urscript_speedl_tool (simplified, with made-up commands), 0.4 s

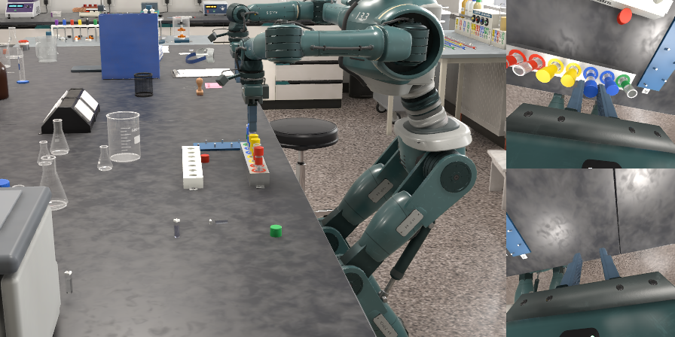R -47 451 2495, 1 100 0, -10 0 100, 33. L -2 502 2042, 1 100 0, -10 0 100, 24. Base. Camera 613, 0 29 96, 100 0 0

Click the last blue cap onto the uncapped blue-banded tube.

right: speedl(in_tool([0.000, 0.000, 0.000, 0.00, 0.00, 0.00]), a=5)
right: rq_move(178)
left: speedl(in_tool([0.000, 0.000, 0.033, 0.00, 0.00, 0.00]), a=5)
left: rq_move(219)
set_base([0.000, 0.000, 0.000])
